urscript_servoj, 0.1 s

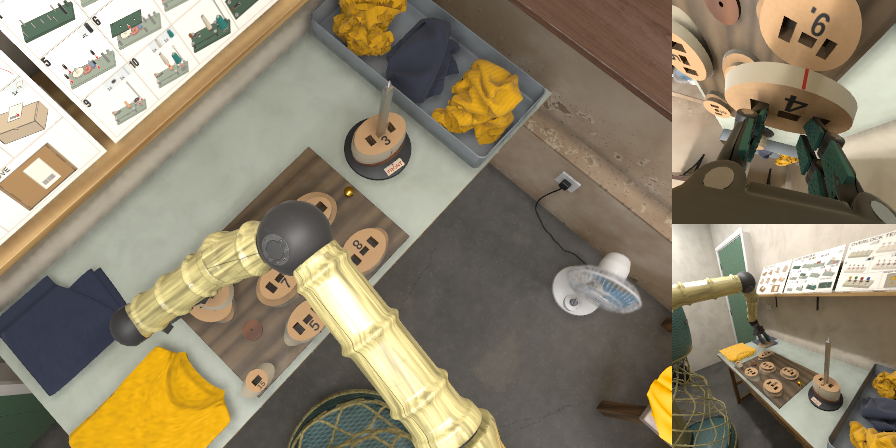R joints 102 -9 50 88 88 88 -20, 694 120 191, 29 -60 -74, 91 42 2, 47. Torso joints 823. Base. Camera 375 -90 1452, 24 -11 -97, -43 -90 -1
servoj([1.7733, -0.1626, 0.8664, 1.5417, 1.5331, 1.5281, -0.3469])
rq_move(149)
set_torso([0.823])
set_base([0.000, 0.000, 0.0000])

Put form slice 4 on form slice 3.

servoj([1.8750, -0.0660, 0.8457, 1.7143, 1.4220, 1.4492, -0.4530])
rq_move(170)
set_base([0.000, 0.000, -0.0002])
